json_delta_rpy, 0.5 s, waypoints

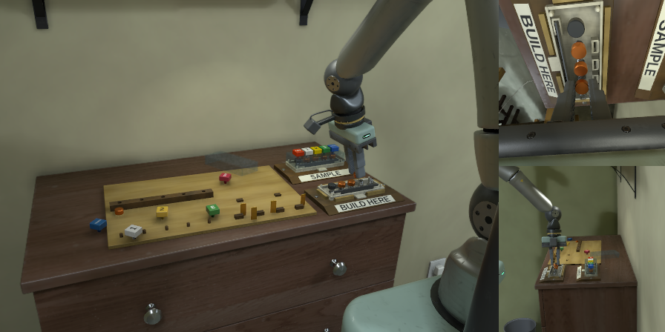R 440 -29 62, 1 -28 -96, 100 2 0, 16. Base. Camera -296 517 433, 86 -33 -38, -35 -94 2

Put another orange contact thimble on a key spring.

{"arm": {"position": {"x": 0.2, "y": -6.4, "z": -8.1}, "rotation": {"roll": 0.8, "pitch": -0.1, "yaw": 0.0}, "grip": 0.09}, "base": {"forward": -0.3, "left": 0.1, "turn_left": 0.0}}
